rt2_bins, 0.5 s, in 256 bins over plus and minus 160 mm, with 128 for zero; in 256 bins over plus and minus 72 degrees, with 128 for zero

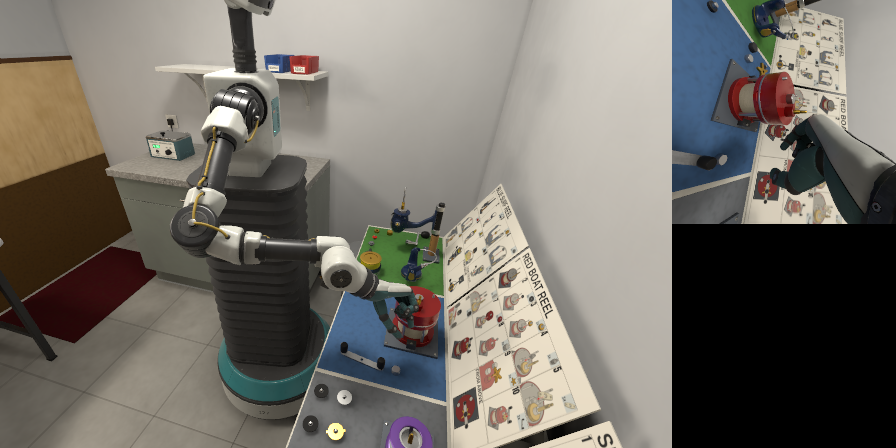R 464 -492 136, 47 -43 -77, 68 74 0, 18, tips 15 23 124, 16 70 126, 6 44 74, -10 40 66, -21 39 59. Base. Camera 334 -1015 712, -6 86 -51, 100 8 2

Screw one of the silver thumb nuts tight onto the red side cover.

0 122 113 74 129 130 158 206 128 128 128 128 128 128 128 128 128 128 128 128 128 128 128 128 128 128
